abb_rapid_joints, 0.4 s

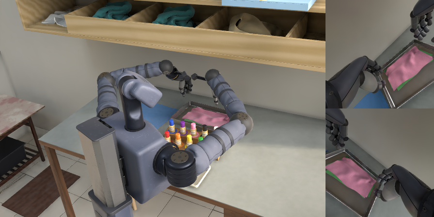R joints 92 2 -77 70 61 -74 46, 630 112 170, 2 4 -100, 93 38 3, 20, tips 15 29 124, 21 64 125, 4 64 125, -13 65 122, -28 67 109. L joints 102 62 -89 107 69 -74 54, 581 295 170, 4 -3 -100, -99 -11 -4, 20, tips 15 -29 124, 21 -65 126, 4 -64 125, -12 -65 121, -28 -67 109. Torso joints 573. Base. Camera -565 -993 1128, 52 68 -52, 76 -65 -10
T_ROB_R: MoveAbsJ [92.2,2.5,-76.9,70.0,60.9,-74.5,46.3], vmax, fine, tool0;
T_ROB_R: g_MoveTo 20.1;
T_ROB_R: Set_thumb [14.9,29.1,124.3];
T_ROB_R: Set_index [20.7,64.3,125.1];
T_ROB_R: Set_middle [3.9,64.2,125.1];
T_ROB_R: Set_ring [-12.6,65.1,121.7];
T_ROB_R: Set_little [-27.8,67.1,108.9];
T_ROB_L: MoveAbsJ [101.5,62.0,-89.0,106.5,68.6,-73.6,54.0], vmax, fine, tool0;
T_ROB_L: g_MoveTo 20.4;
T_ROB_L: Set_thumb [15.3,-29.1,124.2];
T_ROB_L: Set_index [20.8,-64.7,125.6];
T_ROB_L: Set_middle [4.0,-64.5,125.4];
T_ROB_L: Set_ring [-12.4,-64.9,121.5];
T_ROB_L: Set_little [-27.6,-66.7,108.9];
Set_torso [573.2];
Set_base [0.0,0.0,0.0];

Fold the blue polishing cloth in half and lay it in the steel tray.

T_ROB_R: MoveAbsJ [92.3,2.3,-76.9,69.9,60.8,-74.5,46.4], vmax, fine, tool0;
T_ROB_R: g_MoveTo 20.2;
T_ROB_R: Set_thumb [14.9,29.2,124.3];
T_ROB_R: Set_index [20.8,65.2,124.9];
T_ROB_R: Set_ring [-12.6,65.2,121.7];
T_ROB_R: Set_little [-27.6,67.2,109.1];
T_ROB_L: MoveAbsJ [101.5,62.3,-89.0,106.5,68.7,-73.4,53.8], vmax, fine, tool0;
T_ROB_L: Set_thumb [15.1,-28.7,124.3];
T_ROB_L: Set_index [20.7,-64.8,125.6];
T_ROB_L: Set_middle [3.6,-64.6,125.4];
T_ROB_L: Set_ring [-12.4,-64.4,121.5];
T_ROB_L: Set_little [-27.5,-66.0,108.8];
Set_base [0.0,0.0,5.1];
